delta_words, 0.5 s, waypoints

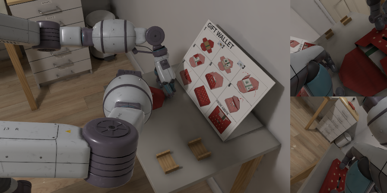R -70 959 877, 23 97 11, -42 0 91, 41, tips 22 16 148, 21 101 151, 9 54 93. L 93 995 955, 9 100 0, -42 4 90, 27, tips 24 -25 133, 25 -91 135, 9 -54 93. Camera 1820, 0 73 68, 100 0 0

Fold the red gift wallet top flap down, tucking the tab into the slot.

R down 4 near 1 tipnear 1 open 3t497498502i501502500m500500500 L down 8 tipaway 0 open 1t500500500i500500500m500500500
